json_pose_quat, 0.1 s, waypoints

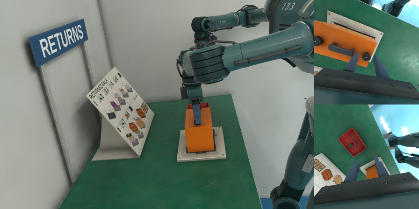R 366 -319 210, 0 0 -100, -94 34 0, 45. L 413 -21 142, -1 0 -100, -10 99 0, 44. Base. Camera 366 1053 593, 16 -93 -34, -98 -11 -15
{"right": {"position": [0.366, -0.319, 0.210], "rotation": [0.001, -0.575, 0.818, 0.000], "gripper": 0.045}, "left": {"position": [0.413, -0.021, 0.142], "rotation": [0.003, 0.052, -0.999, 0.002], "gripper": 0.044}, "base": [0.000, 0.000, 0.000]}

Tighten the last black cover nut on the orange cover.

{"right": {"rotation": [0.000, -0.573, 0.819, 0.000]}, "left": {"position": [0.411, -0.013, 0.169], "rotation": [0.003, 0.053, -0.999, 0.002], "gripper": 0.045}, "base": [0.001, 0.001, 0.000]}
